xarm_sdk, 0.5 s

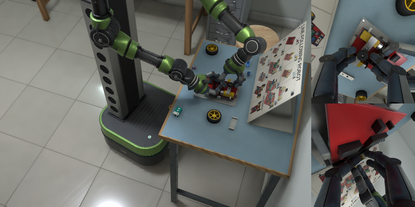R 496 -2 853, 43 78 -45, -66 61 44, 12, tips 0 -15 145, 12 14 147, -12 14 147. L 549 4 872, 0 0 -100, -76 -65 0, 31, tips 0 25 146, 12 -24 147, -12 -24 146. Base. Camera 863 -981 2059, -36 48 -80, 83 55 -5
right.set_servo_cartesian([495.5, -1.9, 853.2, 136.0, 51.2, -169.7])
right.set_gripper_position(80)
right.move_thumb(0.0, -14.9, 145.1)
right.move_index(11.5, 14.0, 146.5)
right.move_middle(-11.5, 14.0, 146.5)
left.set_servo_cartesian([549.2, 4.4, 872.1, 179.8, 0.1, -49.7])
left.set_gripper_position(211)
left.move_thumb(0.0, 24.6, 145.5)
left.move_index(11.5, -23.8, 146.6)
left.move_middle(-11.5, -23.9, 146.4)
base.move(0.0, 0.0, 0.0)

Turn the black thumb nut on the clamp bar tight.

right.set_servo_cartesian([491.8, -0.2, 845.5, 135.2, 50.2, -170.0])
right.set_gripper_position(117)
right.move_thumb(0.0, -19.9, 146.6)
right.move_index(11.5, 14.4, 146.6)
right.move_middle(-11.5, 14.4, 146.6)
left.set_servo_cartesian([549.3, 4.4, 872.4, 179.8, 0.2, -49.7])
left.set_gripper_position(35)
left.move_thumb(0.0, 16.1, 145.5)
left.move_index(11.5, -14.2, 146.7)
left.move_middle(-11.5, -21.7, 146.7)
base.move(0.0, -0.1, 0.0)
